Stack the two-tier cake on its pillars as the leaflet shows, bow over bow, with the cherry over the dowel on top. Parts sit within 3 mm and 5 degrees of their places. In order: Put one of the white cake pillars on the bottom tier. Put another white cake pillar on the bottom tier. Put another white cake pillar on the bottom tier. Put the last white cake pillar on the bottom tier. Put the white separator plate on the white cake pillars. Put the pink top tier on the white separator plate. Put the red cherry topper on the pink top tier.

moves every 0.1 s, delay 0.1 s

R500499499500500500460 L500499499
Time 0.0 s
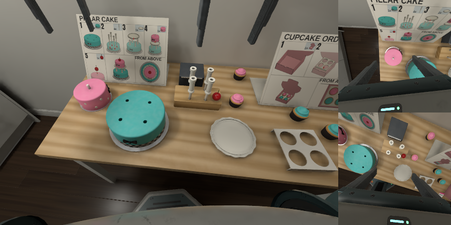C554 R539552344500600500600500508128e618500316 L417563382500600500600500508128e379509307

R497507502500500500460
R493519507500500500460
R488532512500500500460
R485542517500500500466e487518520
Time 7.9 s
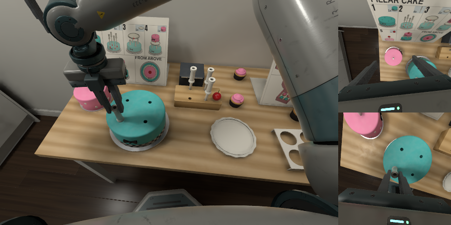C554 R459597322500600500600500508046e539508336 L418563382500600499600500508128e380509307

hold
R502489499
R502473500
R511464507
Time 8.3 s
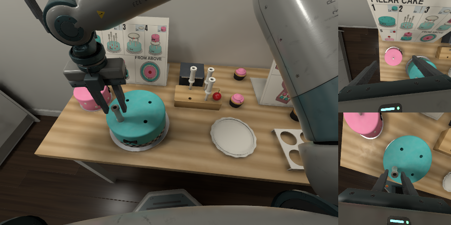C554 R459595322500600500600500508046e540507336 L418563382500600499600500508128e380509307

R526468518e531487500
R541480529e545494504
R550490536e552501507 L502499499
R554496539e554507507
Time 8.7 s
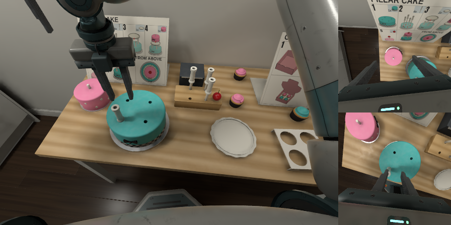C554 R469587330500600500600500508046e553503336 L418563382500600499600500508128e380509308

R555498540
R555499539
R554499539
R555499539e549511499
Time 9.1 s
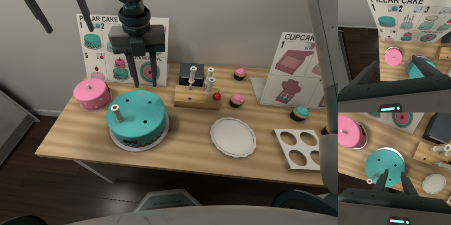C554 R487586344500600499600500508046e572507338 L417563382500600499600500508128e379509307

R555500540e547510497
R555500540
R555500540
R555500539
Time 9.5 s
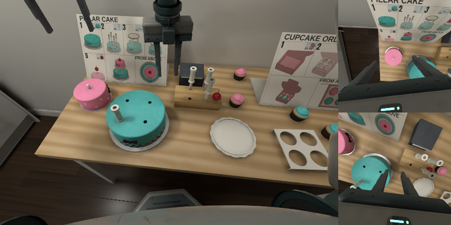C554 R505587357500600499600500508046e587510336 L417563382500600499600500508128e379509307

R555500539
R551503537e532512493
R545506532
R533507523
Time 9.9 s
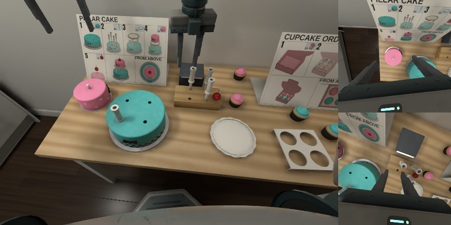C554 R522587370500600499600501508046e599514334 L417563382500600499600500508128e379509307

R519505512
R508502505
hold
hold
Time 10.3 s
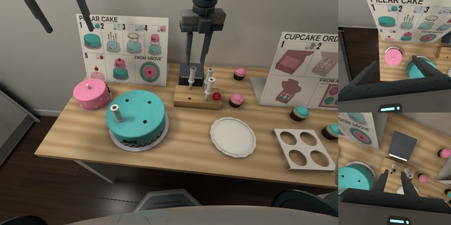C554 R527589373500600499600500508046e602516333 L417563382500600499600500508128e379509307

hold
R500512500
R499524500
R500529500
R500525499
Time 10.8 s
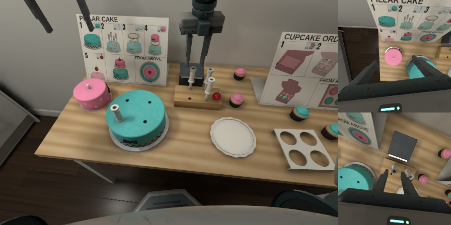C554 R527594374500600500600500508046e602519335 L417563382500600499600500508128e379509307

R500515499
hold
hold
hold
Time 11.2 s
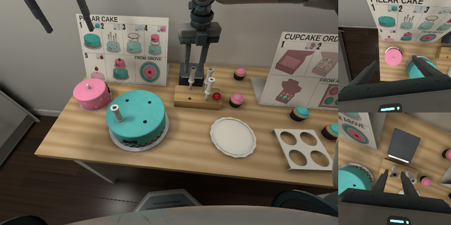C554 R526599374500600500600500508046e602521335 L417563382500600499600500508128e379509307

hold
R501499499500500500460
R501499499500500500460
R500499499501500500460
R500499499501500500490
